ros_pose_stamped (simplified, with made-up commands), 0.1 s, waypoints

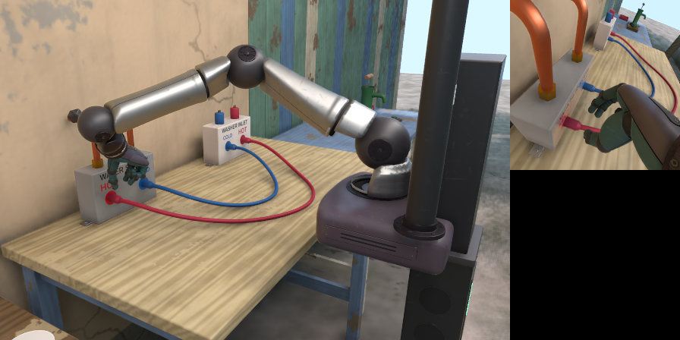R 650 213 118, 35 -4 -94, -2 -100 3, 29, tips 14 25 124, 24 68 125, 7 68 126, -10 40 66, -22 40 59. Base. Camera -169 921 521, 49 -81 -34, -86 -52 0
pose: {position: {x: 0.6497, y: 0.2131, z: 0.1176}, orientation: {x: 0.984, y: -0.007, z: 0.178, w: 0.018}}
gripper: {position: 0.0286}
thumb: {thumb_x: 0.0143, thumb_y: 0.0246, thumb_z: 0.1240}
index: {index_x: 0.0240, index_y: 0.0681, index_z: 0.1254}
middle: {middle_x: 0.0067, middle_y: 0.0684, middle_z: 0.1256}
ring: {ring_x: -0.0098, ring_y: 0.0404, ring_z: 0.0657}
little: {little_x: -0.0217, little_y: 0.0396, little_z: 0.0592}
base: {forward: 0.0000, left: 0.0000, turn_left: 0.000}

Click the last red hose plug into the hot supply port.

pose: {position: {x: 0.5914, y: 0.2130, z: 0.1976}, orientation: {x: 0.984, y: -0.012, z: 0.176, w: 0.021}}
gripper: {position: 0.0295}
thumb: {thumb_x: 0.0138, thumb_y: 0.0240, thumb_z: 0.1240}
index: {index_x: 0.0239, index_y: 0.0688, index_z: 0.1254}
middle: {middle_x: 0.0061, middle_y: 0.0691, middle_z: 0.1248}
ring: {ring_x: -0.0098, ring_y: 0.0404, ring_z: 0.0640}
little: {little_x: -0.0216, little_y: 0.0396, little_z: 0.0593}
base: {forward: 0.0002, left: 0.0000, turn_left: 0.001}
